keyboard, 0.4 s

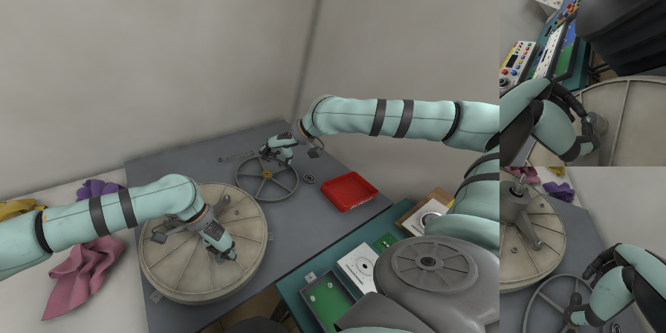R 87 370 413, 0 100 0, -90 0 43, 13, tips 14 22 91, 14 57 91, 5 37 62. L -50 493 204, 0 100 0, -92 0 38, 4, tips 14 -26 90, 16 -49 91, 6 -36 60. Base. Head -30 38. Camera 560, 3 68 73, 100 -4 0

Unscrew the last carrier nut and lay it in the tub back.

L> a3 f1 q45 x4 thumb -1 0 1 index 0 0 1 middle 0 0 -3
